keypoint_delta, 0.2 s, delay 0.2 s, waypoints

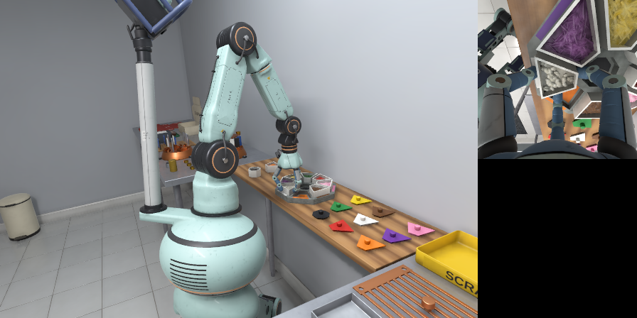R 166 473 1097, 1 100 0, 99 -1 -12, 52, tips 0 -39 146, 34 21 146, -20 12 145. Camera 512, -3 29 96, 100 9 0

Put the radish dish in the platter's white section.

R500500500495500501504500500t500498500i502501500m498502500
